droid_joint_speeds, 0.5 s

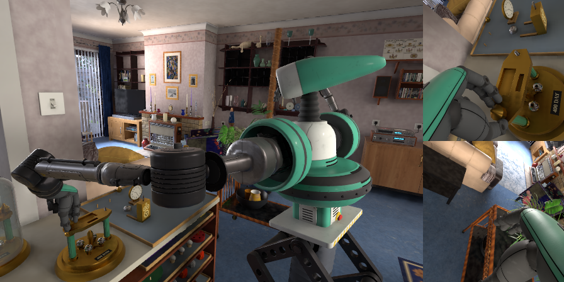R joints 108 80 -43 100 -92 113 -162, 380 -426 1282, -1 -1 -100, 100 -1 -1, 96, tips 15 -12 123, 21 106 124, 4 106 125, -13 107 122, -28 104 102. L joints 68 99 -68 72 130 -66 -65, 398 620 958, 0 0 -100, -86 50 0, 25, tips 17 -26 125, 24 -65 125, 7 -66 125, -10 -40 62, -21 -39 56. Torso joints 246. Base. Camera -278 738 1332, 71 -67 -22, -68 -73 4

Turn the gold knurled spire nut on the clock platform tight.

[0.00, -0.01, 0.00, 0.00, 0.00, 0.00, 0.00, 0.00, 0.000, 0.000, 0.000, 0.000, 0.000, 0.000, 0.000, 0.000, 0.000, 0.000, 0.000, 0.000, 0.000, 0.000, 0.000, -0.48, 0.42, 0.21, 0.80, -1.09, 0.87, 2.51, 0.74, -0.003, -0.001, 0.000, -0.001, -0.002, 0.000, -0.002, 0.000, 0.000, 0.000, -0.001, 0.006, -0.001, 0.001, 0.004, 0.000, 0.000, 0.000, 0.000]
